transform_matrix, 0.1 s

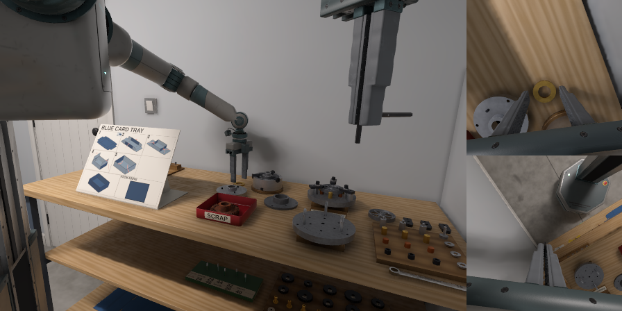R 426 -358 371, 0 0 -100, -6 100 0, 4. L 610 470 32, 0 0 -100, 90 44 0, 63. Base. Camera 167 -599 390, 35 91 -21, 93 -36 1
right matrix: -0.998 -0.064 -0.003 0.426 -0.064 0.998 -0.002 -0.358 0.003 -0.002 -1.000 0.371; gripper: 0.004
left matrix: -0.444 0.896 0.002 0.610 0.896 0.444 0.001 0.470 0.000 0.003 -1.000 0.032; gripper: 0.063
base: 0.000 0.000 0.000

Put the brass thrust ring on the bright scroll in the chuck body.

right matrix: -0.998 -0.064 -0.003 0.426 -0.064 0.998 -0.003 -0.358 0.003 -0.003 -1.000 0.371; gripper: 0.000
left matrix: -0.444 0.896 0.002 0.610 0.896 0.444 0.001 0.470 0.000 0.002 -1.000 0.028
